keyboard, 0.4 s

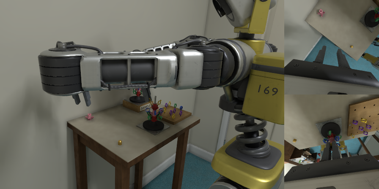R 44 322 908, 31 91 -28, 67 0 74, 6. L -215 280 726, 10 94 33, 95 0 -30, 36. Base. Camera 454, 2 31 95, 100 -5 0

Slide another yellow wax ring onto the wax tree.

R> d6 f8 s6 x2
